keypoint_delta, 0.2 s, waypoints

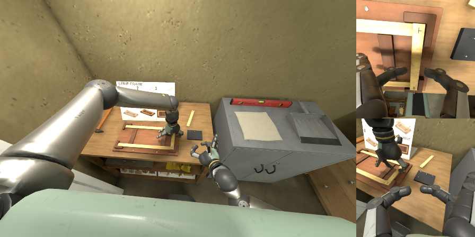R 112 593 286, -27 47 84, 93 -10 36, 16, tips 0 -18 129, 23 102 129, 0 16 131, -23 102 129. L -35 715 407, 0 100 -1, 100 0 -8, 31, tips 0 25 129, 23 -100 132, 0 -23 130, -23 -103 129. Base. Head 5 52. Camera 767, 0 79 62, 100 0 0

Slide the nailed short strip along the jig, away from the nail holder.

R500500500495500498504499502t500500500i500500500m500500500r500501499 L501518499495500500504500500t500500500i500497497m500500500r500500500
